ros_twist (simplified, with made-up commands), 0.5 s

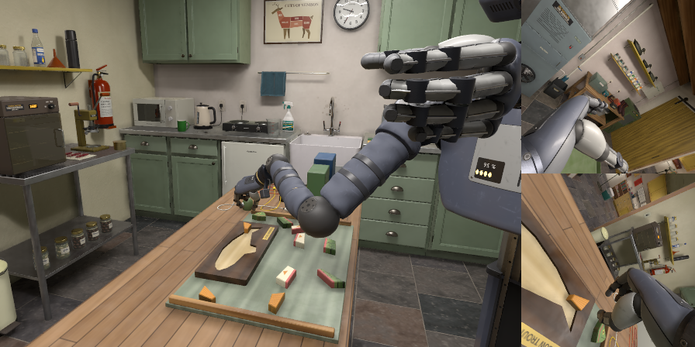R 254 -711 934, -29 -38 -88, 72 -70 7, 16, tips 15 25 125, 15 69 125, 6 44 74, -10 40 66, -21 39 60. L 572 78 1370, 77 -63 -1, -63 -77 12, 96, tips 15 12 123, 21 -106 124, 4 -106 125, -13 -107 122, -28 -104 102. Base. Camera 826 288 1358, -51 -82 -26, -85 53 1

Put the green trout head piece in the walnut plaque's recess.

right_twist: {linear: {x: -0.006, y: -0.011, z: -0.014}, angular: {x: 0.23, y: -0.37, z: -0.51}}
right_gripper: {position: 0.016}
right_thumb: {thumb_x: 0.000, thumb_y: 0.000, thumb_z: 0.000}
right_index: {index_x: 0.000, index_y: 0.000, index_z: 0.000}
right_middle: {middle_x: 0.000, middle_y: 0.000, middle_z: 0.000}
right_ring: {ring_x: 0.000, ring_y: 0.000, ring_z: 0.000}
right_little: {little_x: 0.000, little_y: 0.000, little_z: 0.000}
left_twist: {linear: {x: 0.000, y: 0.000, z: 0.000}, angular: {x: 0.00, y: 0.00, z: 0.00}}
left_gripper: {position: 0.096}
left_thumb: {thumb_x: 0.000, thumb_y: 0.000, thumb_z: 0.000}
left_index: {index_x: 0.000, index_y: 0.000, index_z: 0.000}
left_middle: {middle_x: 0.000, middle_y: 0.000, middle_z: 0.000}
left_ring: {ring_x: 0.000, ring_y: 0.000, ring_z: 0.000}
left_little: {little_x: 0.000, little_y: 0.000, little_z: 0.000}
cmd_vel: {linear: {x: 0.000, y: 0.000}, angular: {z: 0.000}}
